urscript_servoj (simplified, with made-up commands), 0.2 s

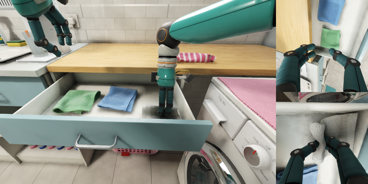R joints 81 23 -83 49 98 -83 -138, 504 -86 787, -26 1 -96, -96 5 26, 4, tips 0 -14 146, 12 8 148, -12 8 148. L joints 118 62 -120 97 -83 46 -127, 564 229 989, 37 -2 -93, -93 4 -37, 36, tips 0 27 146, 12 -26 146, -12 -26 146. Torso joints 486. Base. Head 0 33. Camera 197 0 1063, 84 0 -54, 0 -100 0
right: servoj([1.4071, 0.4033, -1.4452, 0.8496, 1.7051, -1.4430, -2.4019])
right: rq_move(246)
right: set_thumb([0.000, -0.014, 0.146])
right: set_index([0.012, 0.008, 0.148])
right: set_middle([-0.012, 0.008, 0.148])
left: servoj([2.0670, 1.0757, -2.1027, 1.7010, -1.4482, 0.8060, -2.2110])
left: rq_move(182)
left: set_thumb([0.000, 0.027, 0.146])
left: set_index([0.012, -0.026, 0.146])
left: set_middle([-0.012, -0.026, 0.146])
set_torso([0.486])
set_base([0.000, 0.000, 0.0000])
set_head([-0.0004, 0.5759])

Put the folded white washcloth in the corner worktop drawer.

right: servoj([1.4219, 0.3842, -1.4845, 0.8043, 1.7191, -1.3967, -2.4265])
right: rq_move(255)
right: set_thumb([0.000, 0.003, 0.139])
right: set_index([0.012, -0.007, 0.141])
right: set_middle([-0.012, -0.006, 0.141])
left: servoj([2.0608, 1.0720, -2.1030, 1.6971, -1.4465, 0.8037, -2.2133])
left: rq_move(181)
left: set_thumb([0.000, 0.028, 0.146])
set_torso([0.487])
